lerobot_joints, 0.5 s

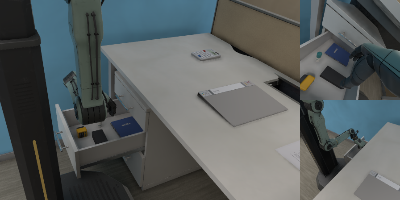R joints -86 -10 94 -38 -83 90, 226 322 533, 1 0 -100, 100 0 1, 91, tips 19 1 149, 27 110 150, 5 111 150, -16 111 146. Torso joints 523. Camera -138 -796 1394, 42 72 -55, 88 -46 7
{"j1.pos": -86.3, "j2.pos": -9.9, "j3.pos": 94.5, "j4.pos": -38.0, "j5.pos": -83.3, "j6.pos": 90.5, "grip.pos": 79, "thumb_x.pos": 18.9, "thumb_y.pos": 1.0, "thumb_z.pos": 148.9, "index_x.pos": 27.4, "index_y.pos": 110.4, "index_z.pos": 150.2, "middle_x.pos": 5.2, "middle_y.pos": 110.8, "middle_z.pos": 150.0, "ring_x.pos": -16.2, "ring_y.pos": 111.0, "ring_z.pos": 145.6, "t1.pos": 523.3}

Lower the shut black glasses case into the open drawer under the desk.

{"done": true}
